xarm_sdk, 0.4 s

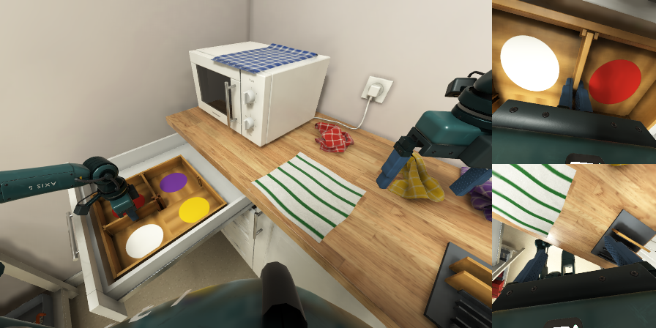R 361 -255 348, 0 0 -100, 1 -100 1, 110. L 394 432 45, 0 0 -100, 66 75 0, 7. Base. Head 8 42. Camera 112 12 582, 73 10 -67, 14 -99 0
right.set_servo_cartesian([360.5, -255.5, 348.4, 179.7, -0.2, 0.5])
right.set_gripper_position(850)
left.set_servo_cartesian([393.5, 431.5, 45.2, -180.0, 0.0, 138.7])
left.set_gripper_position(57)
base.move(0.0, 0.0, 0.0)
head.move(8.1, 42.1)

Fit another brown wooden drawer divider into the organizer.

left.set_servo_cartesian([392.4, 432.4, 45.2, -180.0, -0.1, 138.7])
left.set_gripper_position(235)
head.move(8.2, 42.0)
